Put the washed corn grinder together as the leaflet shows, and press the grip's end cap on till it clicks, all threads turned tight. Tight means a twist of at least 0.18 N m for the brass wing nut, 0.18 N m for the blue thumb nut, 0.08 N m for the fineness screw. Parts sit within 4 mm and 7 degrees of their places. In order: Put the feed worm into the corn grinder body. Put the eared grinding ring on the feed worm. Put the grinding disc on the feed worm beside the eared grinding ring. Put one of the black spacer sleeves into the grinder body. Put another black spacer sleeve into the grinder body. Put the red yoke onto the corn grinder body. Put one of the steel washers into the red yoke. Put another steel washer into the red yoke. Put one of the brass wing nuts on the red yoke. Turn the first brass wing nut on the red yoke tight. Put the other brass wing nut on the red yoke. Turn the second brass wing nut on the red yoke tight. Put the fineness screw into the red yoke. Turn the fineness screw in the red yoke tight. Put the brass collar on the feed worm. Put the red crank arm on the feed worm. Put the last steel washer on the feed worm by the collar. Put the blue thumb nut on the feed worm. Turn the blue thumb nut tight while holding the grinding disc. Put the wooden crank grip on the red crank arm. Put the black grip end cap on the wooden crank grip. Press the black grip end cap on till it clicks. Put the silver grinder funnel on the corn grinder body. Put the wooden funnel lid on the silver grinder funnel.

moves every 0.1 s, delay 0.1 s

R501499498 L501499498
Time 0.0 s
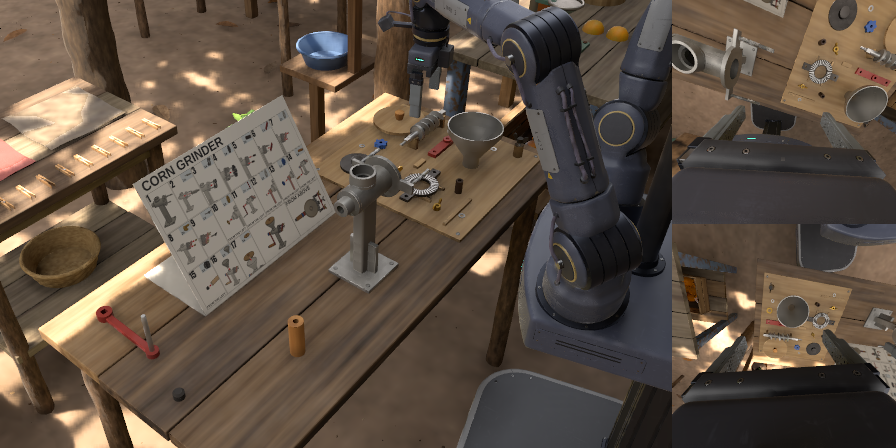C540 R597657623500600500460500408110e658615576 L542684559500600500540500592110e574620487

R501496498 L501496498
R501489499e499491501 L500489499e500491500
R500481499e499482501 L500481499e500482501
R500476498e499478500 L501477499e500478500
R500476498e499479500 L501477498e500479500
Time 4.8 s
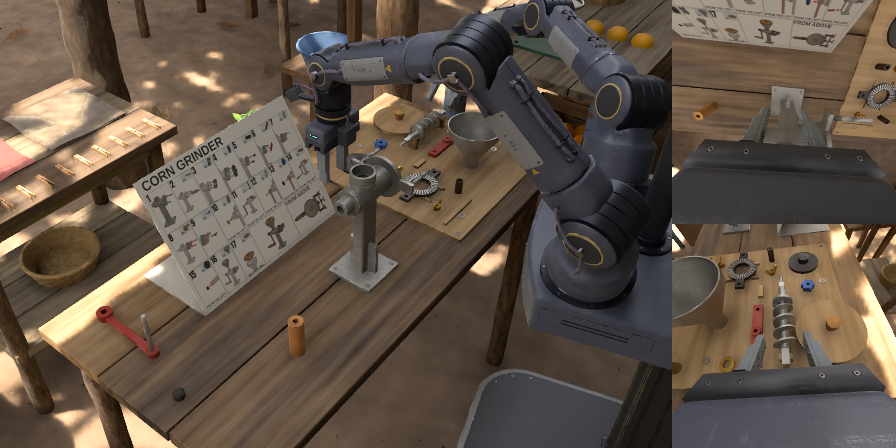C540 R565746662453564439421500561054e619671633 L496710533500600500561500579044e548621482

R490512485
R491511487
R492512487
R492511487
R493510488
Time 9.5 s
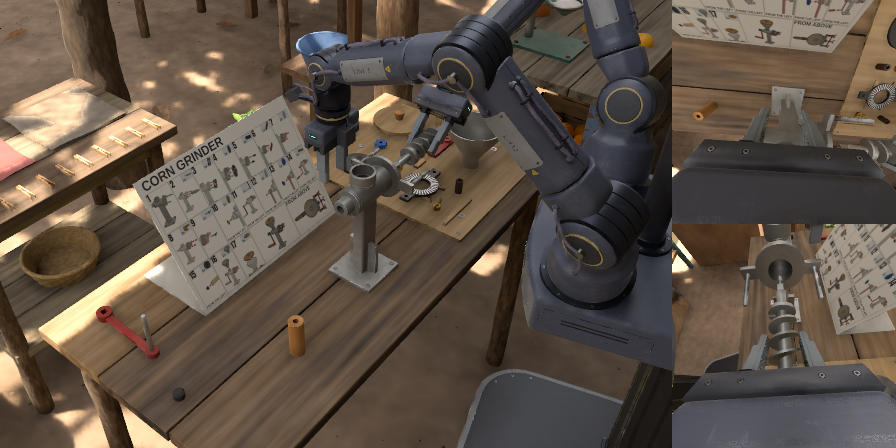C540 R542715563453565440421500561043e619616600 L496710533500600500561500579044e548621482

hold
hold
hold
R501497499
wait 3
R496499493
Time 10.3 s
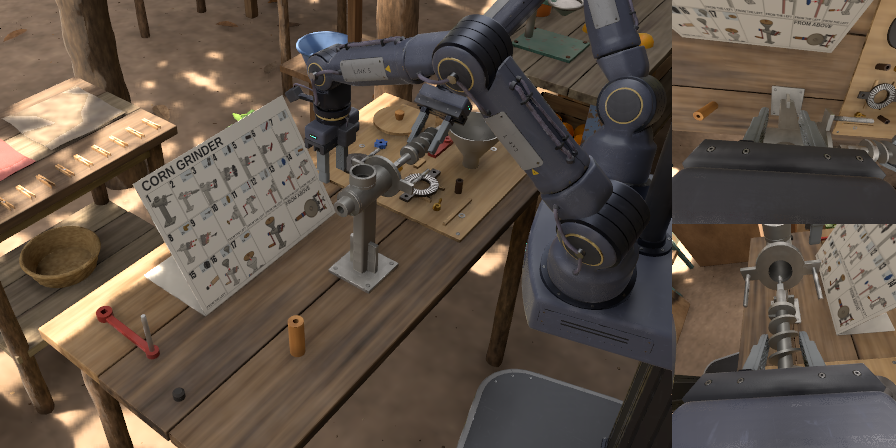C540 R542715563453565440421500561043e619616600 L496710533500600500561500579044e548621482

R491499487
R486499481
R483498478
R482499476499501501500
R483498477
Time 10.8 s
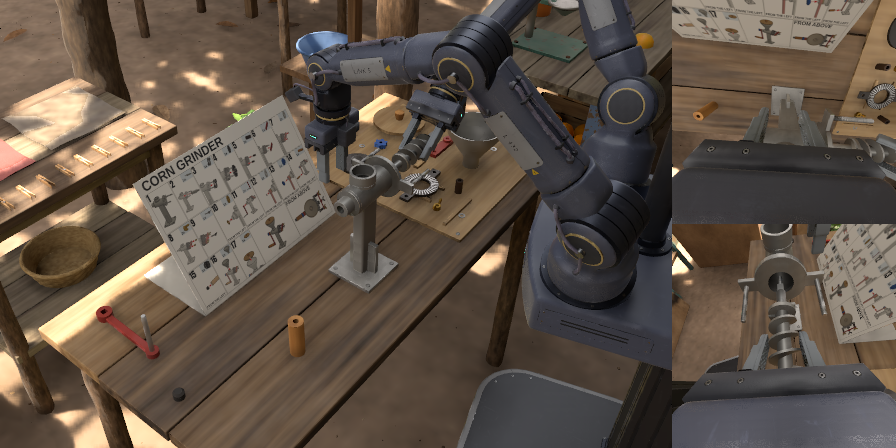C540 R536715556453565440421500561043e614617599 L496710533500600500561500579044e548621482

R487498481
R490498485
R492499488
R494498491 L501499499
R495498492
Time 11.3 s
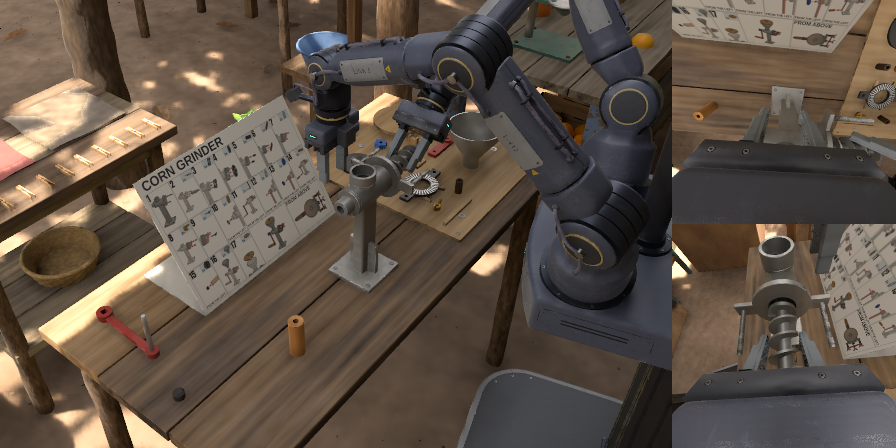C540 R529715547452564440422500562043e607619597 L496710533500600500561500579044e548621482

R495498492
hold
R500498498
hold
hold
R497498494
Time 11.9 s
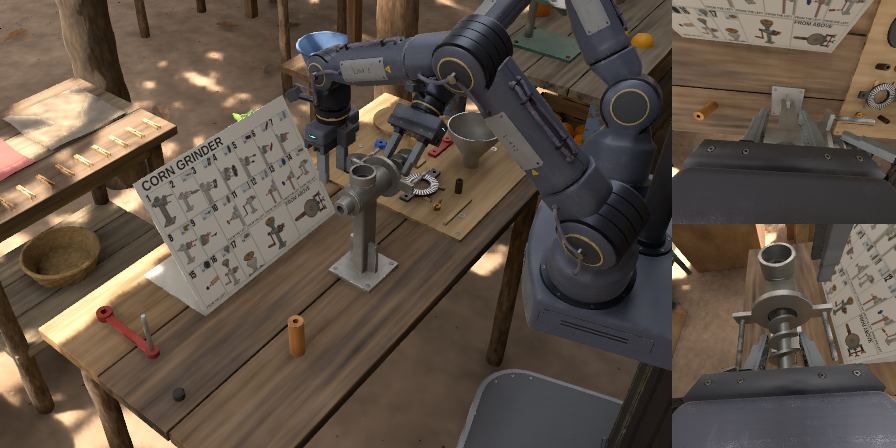C540 R527715544452564440422500562043e605620596 L496710533500600500561500579044e548621482

R492498488
R491499486
R493499489
R497498494
hold
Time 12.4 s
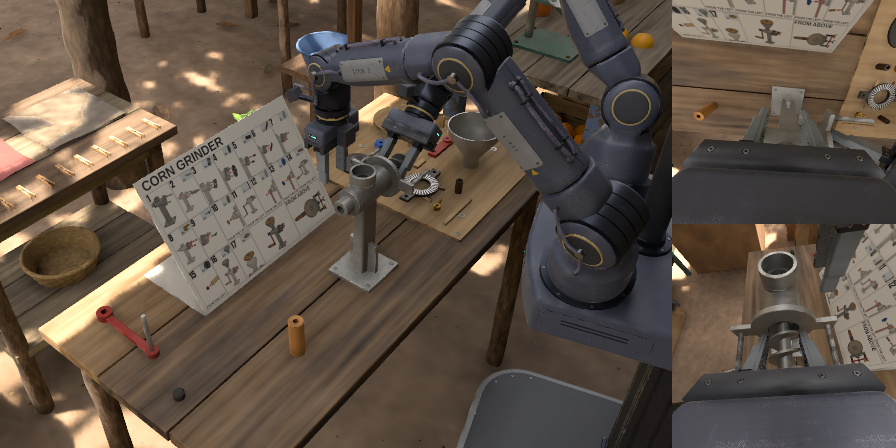C540 R523715539452564440422500562043e602621594 L496710533500600500561500579044e548621482

hold
R501499500500500500510
R500499500500500500509
hold
hold
hold
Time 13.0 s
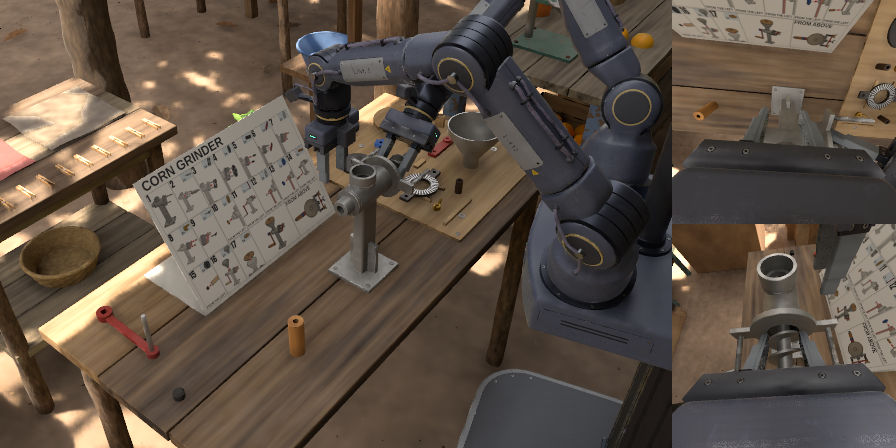C540 R523716539453564440422500562043e601621593 L496710533500600500561500579044e548621482

hold
R503500501
R508500508
R514501516
R520501523
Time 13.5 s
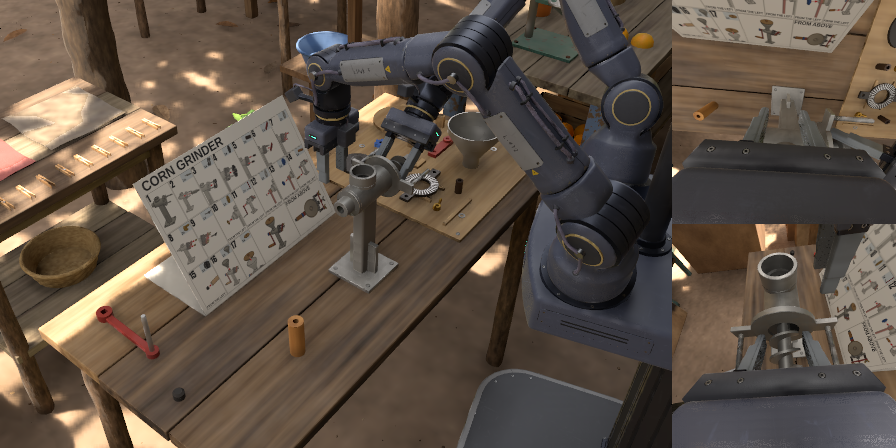C540 R524715541452564440422500562052e604620595 L496710533500600500561500579044e548621482

R522501526
R520501523
R516501518
R509500509
hold
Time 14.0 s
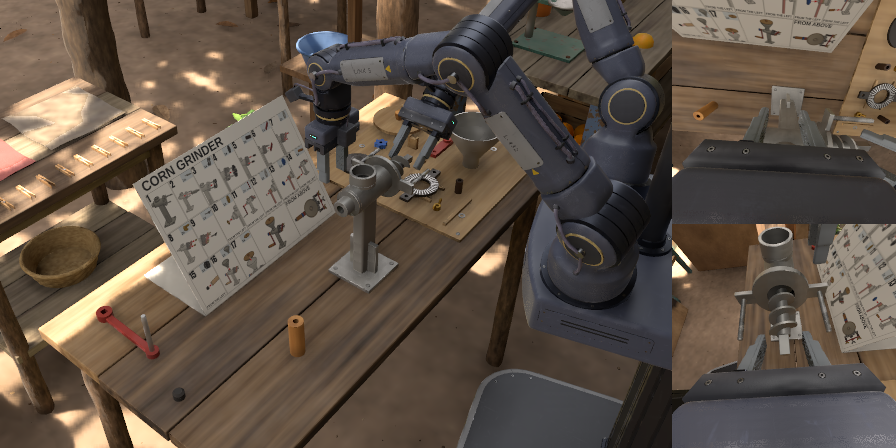C540 R533716552452564440422500562052e611619599 L496710533500600500561500579044e548621482

hold
R501499499500500500460
R501499499500500501460
R501499499500500501460
hold
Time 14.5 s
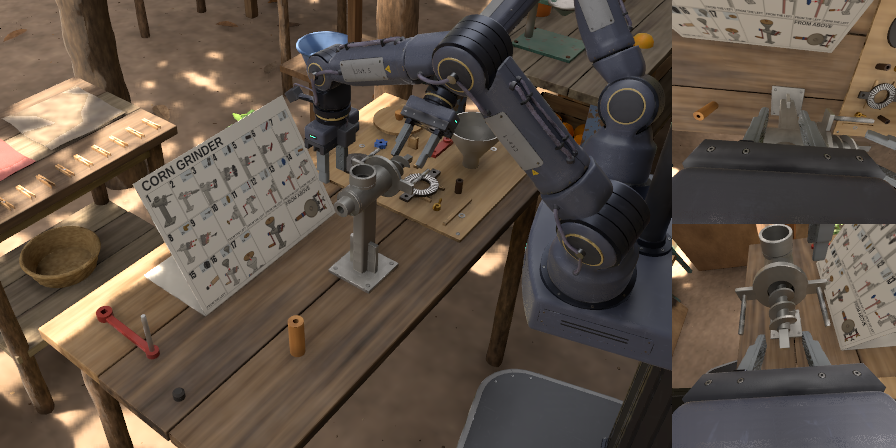C540 R534716553452564440422500562046e612619600 L496710533500600500561500579044e548621482

R501500499500500500462
hold
hold
hold
hold
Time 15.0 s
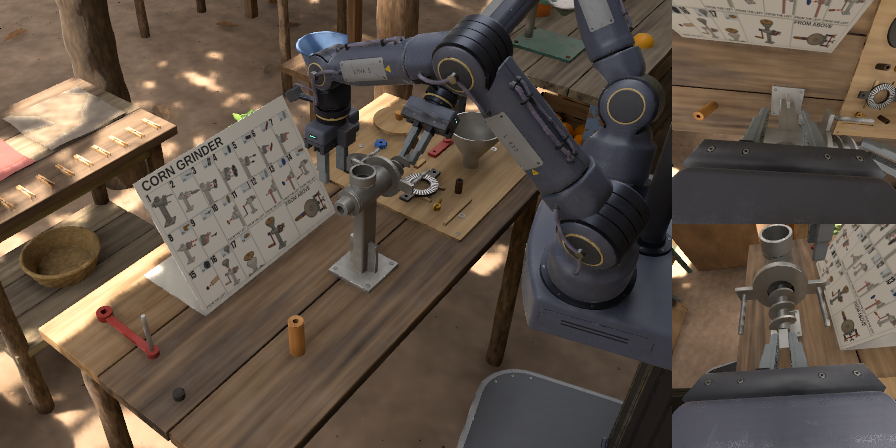C540 R534716553452563440422500562014e612619600 L496710533500600500561500579044e548621482

hold
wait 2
R500496498503500497500
R498493497505500495500
R495494492504500497500
R492497488501500500500
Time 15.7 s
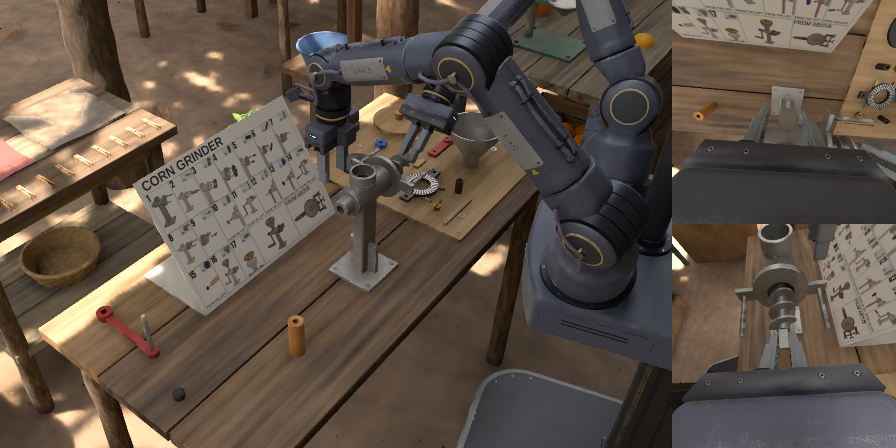C540 R533715552455569443422500562014e611616595 L496710533500600500561500579044e548621482

R492497488
R493497490
R496497494
R499498497
R501499499499500501500
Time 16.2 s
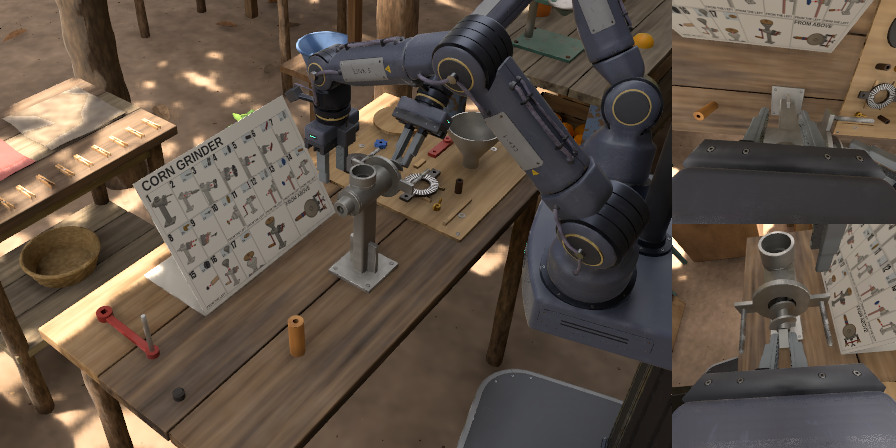C540 R530714548455569443422500562014e608616593 L496710533500600500561500579044e548621482

hold
hold
R497498495
R493498490
R491498487
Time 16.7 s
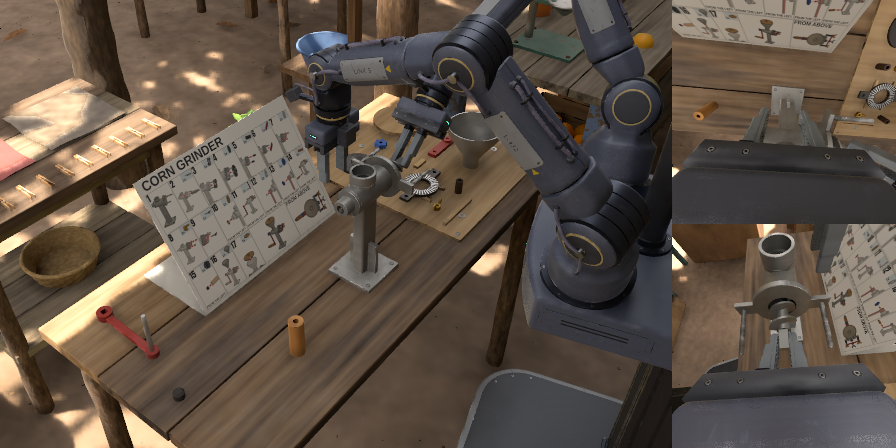C540 R530714547455568443421500562014e608616593 L496710533500600500561500579044e548621482

R491500487
R495499493
hold
R501498500
hold
hold
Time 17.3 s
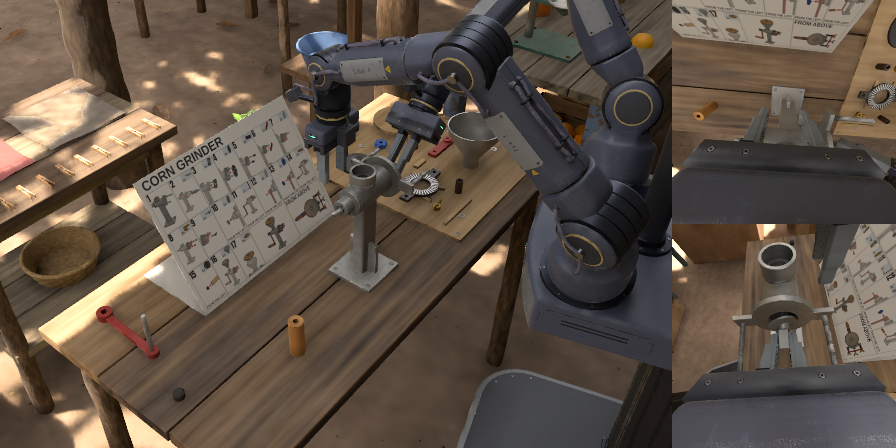C540 R526714543455568443421500562014e605617591 L496710533500600500561500579044e548621482

hold
R498498495
R494498491
R492499489
R493499490
R496498494
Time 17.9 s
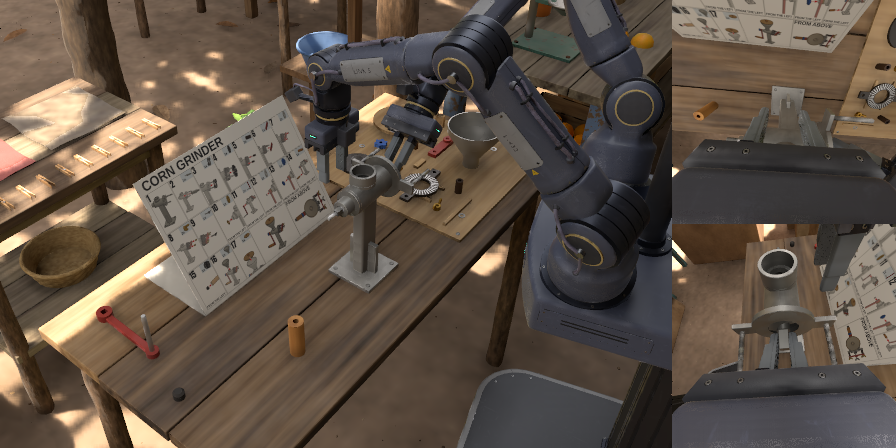C540 R524715540455569443421500562014e602617590 L496710533500600500561500579044e548621482

hold
hold
hold
R501499499500500500512
hold
hold
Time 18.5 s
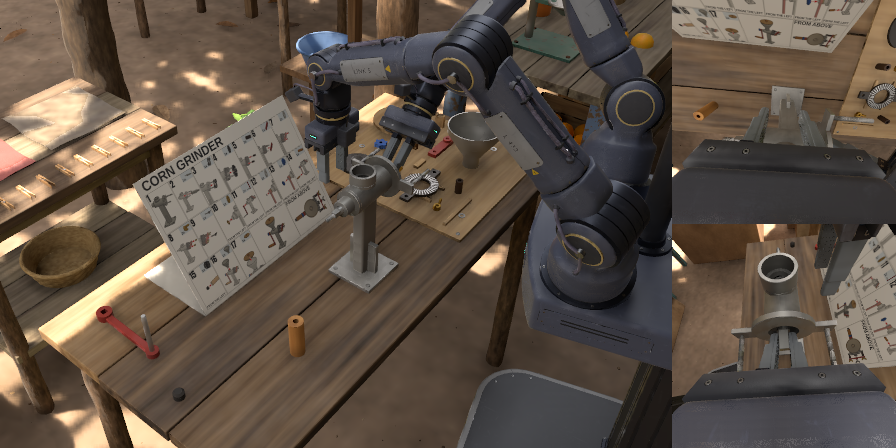C540 R523714539455569443421500562014e601617588 L496710533500600500561500579044e548621482

hold
hold
hold
R504496504
R511489513
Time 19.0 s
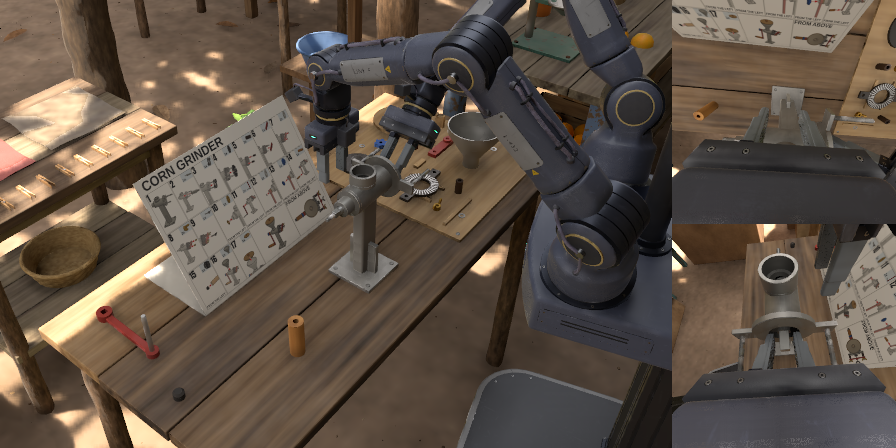C540 R523714539455569443421500562026e601617589 L496710533500600500561500579044e548621482

R520481523501500500540
R527475531502500499540
R528479534506500496540
R523492532511500491540
R519507532517500485533
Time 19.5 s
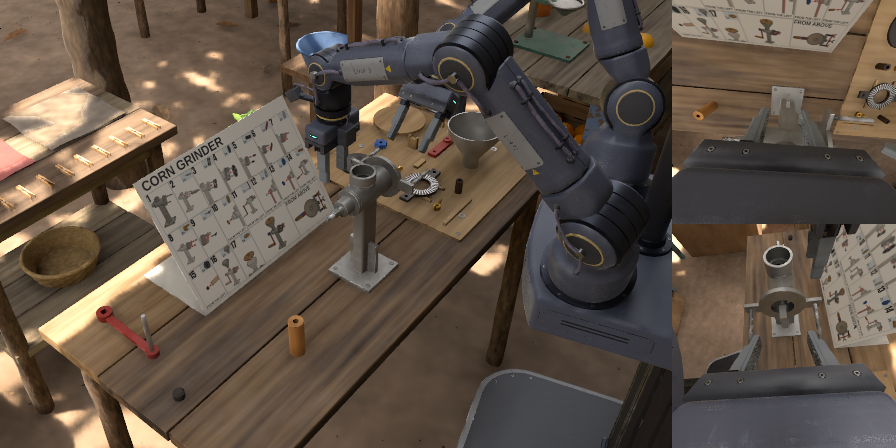C540 R534705554458574447422499562066e616609587 L496710533500600500561500579044e548621482

R516518536522500482500
R516527543524500481500
R517535548524500481500
R517542550522500483500
R516547548518500487500
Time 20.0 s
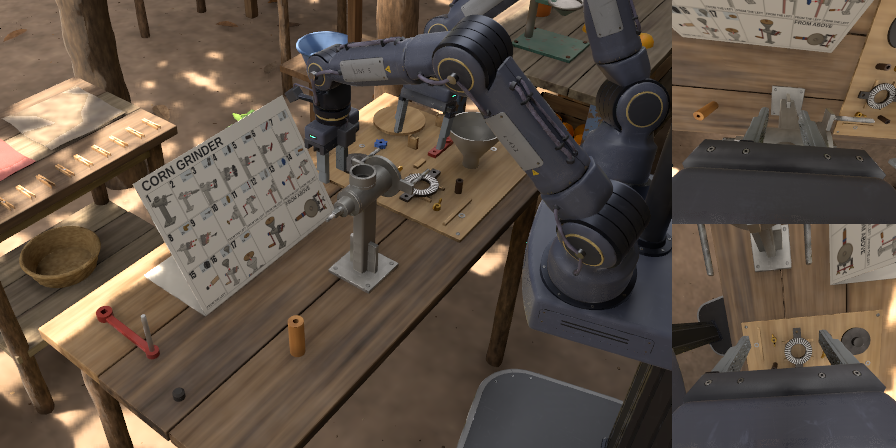C540 R543718576486597482422500562099e610607576 L496710533500600500561500579044e548621482

R514552541513499490500
R511556532508499493500
R508554521505500496500
R504543510503500498500
R501526502502500500500
